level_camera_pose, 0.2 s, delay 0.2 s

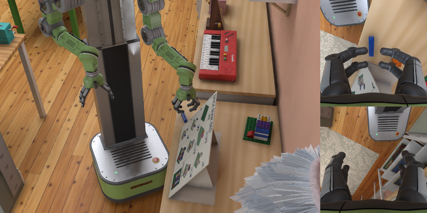R -330 1235 1393, 0 100 0, 93 0 36, 126, tips 18 -74 147, 18 74 147, -18 74 147, -18 -74 147. L 102 1328 1402, 1 100 1, 97 -1 24, 25, tips 18 20 131, 18 -20 131, -18 -20 130, -18 20 130. Base. Camera 2109, -1 68 73, 100 2 0
R417809598500600500593500536126t500500500i500500500m500500500r500500500 L525832600501600501597499524025t500500500i500500500m500500500r500500500 B500500500

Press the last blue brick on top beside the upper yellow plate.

R418809598 L523833600500600500597500524025m500501500
